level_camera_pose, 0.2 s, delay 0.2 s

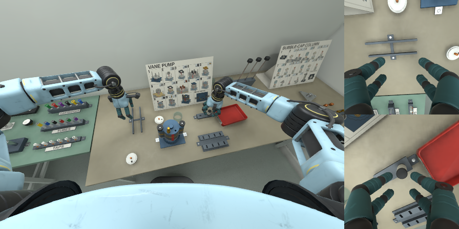R 239 601 406, 0 100 0, 95 0 -31, 31, tips 18 -23 131, 19 24 131, -19 23 131, -19 -23 131. L -237 507 347, 0 100 0, 13 0 -99, 59, tips 18 38 131, 19 -37 131, -19 -38 131, -19 38 131. Base. Head 0 57. Camera 1447, 0 84 54, 100 0 0
R560650352500600500595500469031t500500500i500500500m500500500r500500500 L441627337500600500513500401059t500500500i500500500m500500500r500500500 B500500500 E500500

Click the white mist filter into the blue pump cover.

R560655352500600500595500469031i500501500r500501500 L441627337500600500513500401060
